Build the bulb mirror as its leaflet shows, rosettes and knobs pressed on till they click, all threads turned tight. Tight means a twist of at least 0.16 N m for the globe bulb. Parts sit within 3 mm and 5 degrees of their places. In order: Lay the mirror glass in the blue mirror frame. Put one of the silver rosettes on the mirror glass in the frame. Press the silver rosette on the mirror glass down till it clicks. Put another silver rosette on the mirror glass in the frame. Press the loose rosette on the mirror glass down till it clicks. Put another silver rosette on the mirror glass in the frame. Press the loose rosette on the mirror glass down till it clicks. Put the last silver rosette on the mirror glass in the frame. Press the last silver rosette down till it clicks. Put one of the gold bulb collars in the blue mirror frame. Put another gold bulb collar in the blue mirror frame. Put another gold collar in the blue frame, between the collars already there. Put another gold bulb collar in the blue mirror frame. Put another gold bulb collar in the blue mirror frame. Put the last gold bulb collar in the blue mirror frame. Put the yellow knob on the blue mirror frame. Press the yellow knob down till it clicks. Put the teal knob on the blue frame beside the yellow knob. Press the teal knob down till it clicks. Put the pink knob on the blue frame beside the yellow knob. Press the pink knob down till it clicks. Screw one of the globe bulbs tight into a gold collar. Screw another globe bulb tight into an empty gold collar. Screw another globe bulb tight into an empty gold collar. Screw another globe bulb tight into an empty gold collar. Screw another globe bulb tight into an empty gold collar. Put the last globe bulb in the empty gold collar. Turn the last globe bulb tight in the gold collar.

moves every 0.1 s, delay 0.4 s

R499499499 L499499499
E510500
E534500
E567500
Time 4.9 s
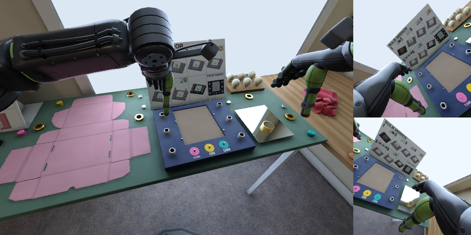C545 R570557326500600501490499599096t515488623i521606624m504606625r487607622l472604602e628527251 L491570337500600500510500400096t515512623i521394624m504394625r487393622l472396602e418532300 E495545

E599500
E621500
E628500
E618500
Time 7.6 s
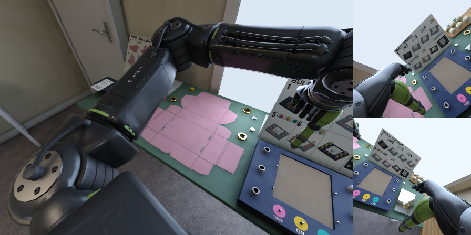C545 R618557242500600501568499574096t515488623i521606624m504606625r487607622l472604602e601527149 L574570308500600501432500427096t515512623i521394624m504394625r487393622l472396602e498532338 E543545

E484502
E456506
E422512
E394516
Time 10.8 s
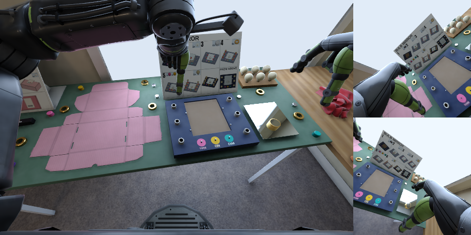C552 R576555320495600500499500600096t515488623i524605624m506606625r490540566l479539560e629525241 L501567339500600500500500400096t515512623i521394624m504394625r487393622l472396602e425530309 E500552

R470497498494503529500e504512498
R469492499493504532500e504513499
R471487501492506535500e504515499
R474482505490508539500e504515499
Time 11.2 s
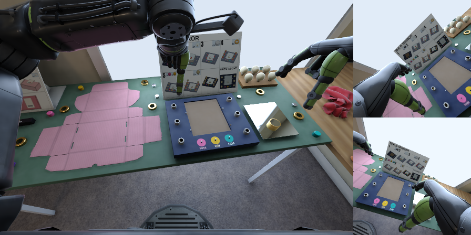C552 R567557319470595494497505600096t515488623i524605624m506606625r490540566l479539560e630527240 L501567339500600500500500400096t515512623i521394624m504394625r487393622l472396602e425530309 E500552

R479477509489510541500e503515500
R487474515487513543500e504519500
R496473521484516545500e503520502
R508475528482519547500e503518500
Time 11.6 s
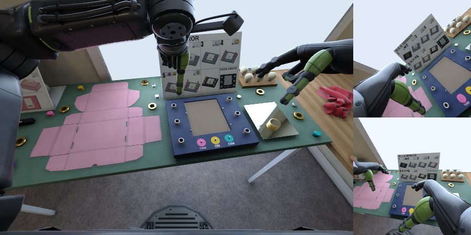C552 R553554319429570488498515599096t515488623i524605624m506606625r490540566l479539560e632532240 L501567339500600500500500400096t515512623i521394624m504394625r487393622l472396602e425530309 E500552

R520480535480522547500e502518502
R532486540478525547500e502520503
R544493542477527546500
R553495540478528545500
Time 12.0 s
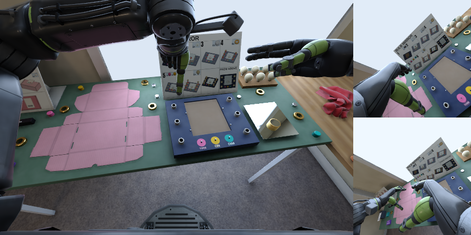C552 R546541326401510496500535594096t515488623i524605624m506606625r490540566l479539560e633539240 L501567339500600500500500400096t515512623i521394624m504394625r487393622l472396602e425530309 E500552

R560497535480529544500
R565498527483530544500
R568501519486530544500
R568506510489530544500
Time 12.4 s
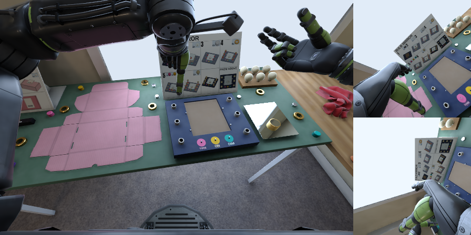C552 R560533345422449537496563577096t515488623i524605624m506606625r490540566l479539560e634547241 L501567339500600500500500400096t515512623i521394624m504394625r487393622l472396602e425530309 E500552

R566512502491531543500
R562518494492531542500
R556524486494530541500e500504504
R548527479496531540500e500501503 Le502500500
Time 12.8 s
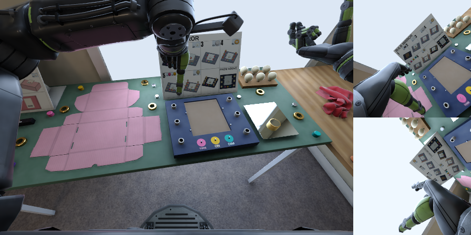C552 R591532359490434574478575563096t515488623i524605624m506606625r490540566l479539560e634550242 L501568339500600500500500400096t515512623i521394624m504394625r487393622l472396602e425530309 E500552

R540529474496531537500e500503505
R531530470497531534500e500505506
R523531467497531533500e499506507
R515530468499531533500e499509508
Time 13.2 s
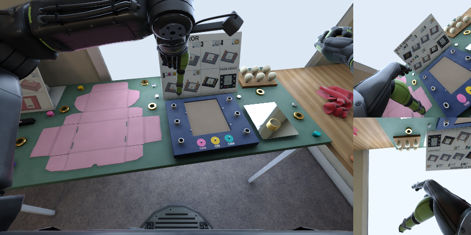C552 R621543358560461570462563567096t515488623i524605624m506606625r490540566l479539560e633553243 L501568339500600500500500400096t515512623i521394624m504394625r487393622l472396602e425530309 E500552

R504531474501531537500e498514513
R490531488503527541500
R478527505506520543500
R472522515508515541500e491528524
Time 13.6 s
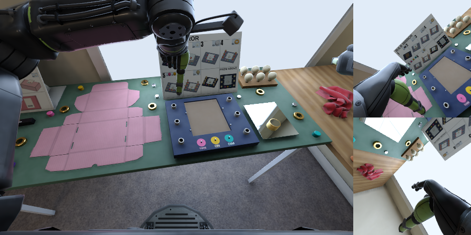C552 R637559345593508535466548581096t515488623i524605624m506606625r490540566l479539560e633554245 L501567339500600500500500400096t515512623i521394624m504394625r487393622l472396602e425530309 E500552

R471516517508511537500e489529522
R473513516506509534500e489527518
R475509513505508530500e490521515
R477507511503507527500e490518514
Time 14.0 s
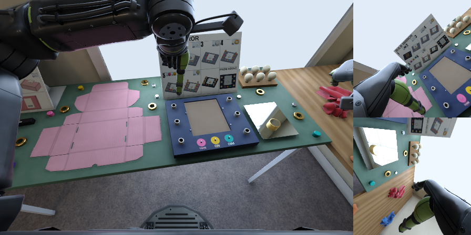C552 R634575339579562502477527593096t515488623i524605624m506606625r490540566l479539560e631562252 L501567339500600500500500400096t515512623i521394624m504394625r487393622l472396602e425530309 E500552

R480505509502506523500e491516511
R484503507502505519500e492513508
R487502504501504515500e493511507
R490500503501502511500
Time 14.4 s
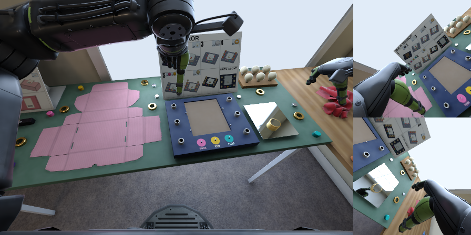C552 R621583346537593500482508598096t515488623i524605624m506606625r490540566l479539560e627573260 L501567339500600500500500400096t515512623i521394624m504394625r487393622l472396602e425530309 E500552

R493500501500501507500
R497499500500501503500
hold
hold
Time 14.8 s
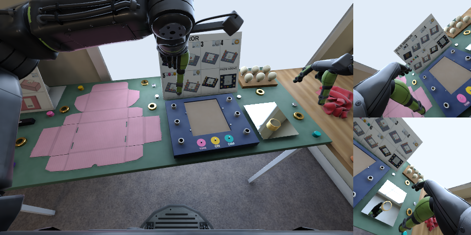C552 R612586349507600500488501599096t515488623i524605624m506606625r490540566l479539560e623579264 L501567339500600500500500400096t515512623i521394624m504394625r487393622l472396602e425530309 E500552

hold
hold
R499498498
R498497498
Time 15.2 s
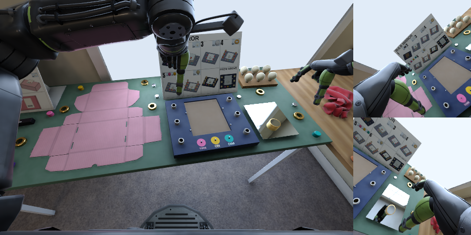C552 R611586350500600500489500599096t515488623i524605624m506606625r490540566l479539560e622580265 L501567339500600500500500400096t515512623i521394624m504394625r487393622l472396602e425530309 E500552

R498497498
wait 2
R499505499t500506501i500491501m500493500 L490499497t500494501i500506501m500507500r500507500l500505503
R499513499t500512501i500485501m500488500 L480499495500501500500t500489501i500512501m500512500r500512500l500509505
R498525499t500513501i500486500m500488500 L463499492500502500500t500488501i500514501m500512500r500512500l500509504
R498537499t500513500i500489500m500488500 L449499490500502500500t500487500i500512500m500512500r500512500l501510504
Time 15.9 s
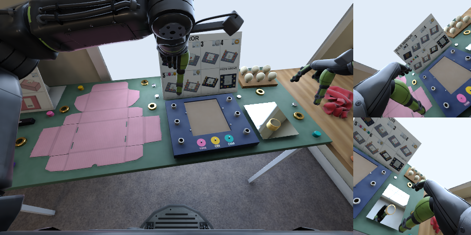C552 R610585350500600500489500599096t515488623i524605624m506606625r490540566l479539560e623580265 L501567339500600500500500400096t515512623i521394624m504394625r487393622l472396602e425530309 E500552

R498547498t500511500i500495500m500489500 L440500488500503499500t500488500i500511500m500512500r500512500l501508503e444509473
R499551498t500506500i500495500m500495500 L438500487500503499500t500488500i500511500m500512500r500512500l500511502e443510466
R500551499t500504500m500495500 L437499487500503500500t500489500i500510500m500512500r500512500l500508501e445512460
R500548499t500511500i499494500m500496500r500500499l500500499 L437499487500503501500t500486499i500506500m500503500r500505500l500506500e448514454
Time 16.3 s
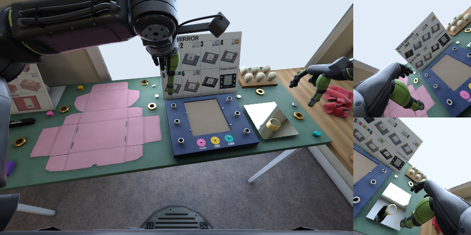C552 R610592350500600500489500599080t515498624i524591625m506596625r490540566l479539560e622582262 L492567337499600500499500400082t515502624i521406626m504404625r488404622l472404606e416531306 E500552

R500539499t500501500i500499500m500499500r500500499l500499500 L437500488500503500500t500498500i500504500m500504500r500504500e453515448
R499527499i500501500m500499500r500500501 L437500487500503500500t500496500i500504500m500503500l500503500e458516443
R499515499501500500500m500501500r500500501 L436500487500502500500t502479495i500514497m500510498e464515439
R499508499 L436500487500502500500t500501500i500499500m500501500l500502500
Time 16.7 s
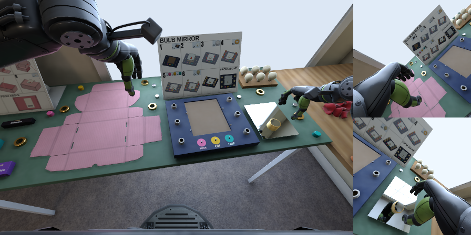C552 R610614350500600500489500599063t515508624i524585625m506587625r490540566l479539560e620591256 L466568332500600501495501400054t515488624i521420626m504419625r488419622l472416610e391536291 E500552

Rl500501500 L436499487500503500500i500496500
L436499487500503500500t499513502
L437500487500503500500
L437500487500503501500
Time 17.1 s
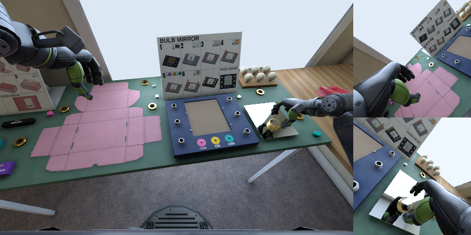C552 R611627350500600500489500599059t515510624i524584625m506584625r490540566l478539560e618596253 L440568327500600501490501400037t515478624i521427625m504425625r488422622l473420609e373543266 E500552

L438500487500503501500
L440500487500503500500e500507468
L448500489e502506477
L460500491500502501500e501504486
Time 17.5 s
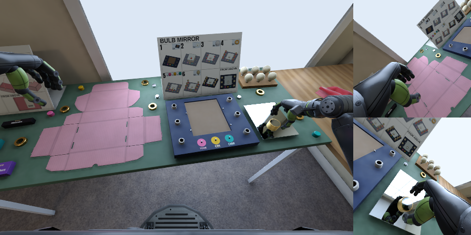C552 R611628350500600500489500599060t515509624i524584625m506585625r490540566l478539560e618597253 L412568321501600500486500401045t515483624i521423625m504423625r488422622l473420609e366549241 E500552

L475499495e501501493
L488499498e500501497
L496499499e500500499
Le500500499
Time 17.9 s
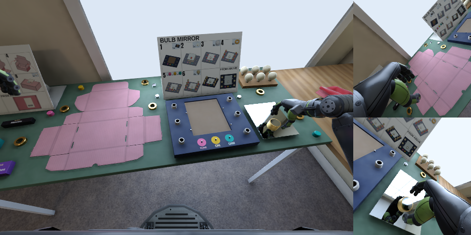C552 R611627350500600500489500599060t515509624i524584625m506585625r490540566l478539560e618596253 L385568316501600500482500402045t515483624i521423625m504423625r488422622l473420609e367551225 E500552

hold
hold
hold
L501499500
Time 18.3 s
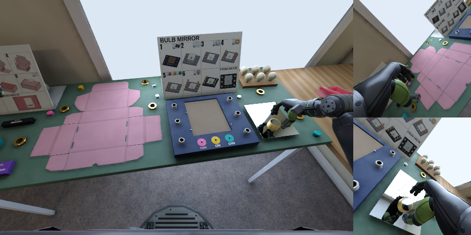C552 R611627350500600500489500599060t515509624i524584625m506585625r490540566l478539560e618596253 L380568315500600500481500402045t515483624i521423625m504423625r488422622l473420609e367551224 E500552

R501500500 L502498500
hold
R501500500
L500499499
hold
R500500500
